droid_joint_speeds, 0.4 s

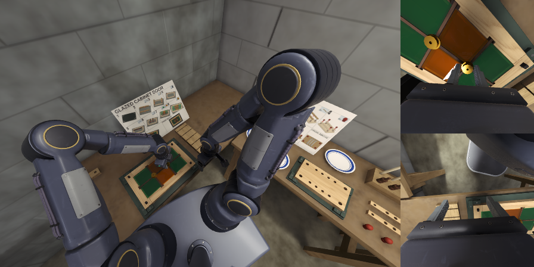R joints -33 16 -31 144 -28 26 12, 263 -199 134, 1 0 -100, -29 96 0, 91. L joints -12 61 19 104 -59 43 -52, 401 -8 37, 1 0 -100, 78 -63 0, 32. Torso joints 582. Base. Camera 37 -35 768, 52 -27 -81, -46 -89 0

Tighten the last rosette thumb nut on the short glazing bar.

[0.00, 0.00, 0.00, 0.00, 0.00, 0.00, 0.00, 0.17, -0.33, -0.07, -0.42, 0.00, 0.44, -0.24, 1.95, 0.71, 0.000, 0.000, 0.000, 0.000]
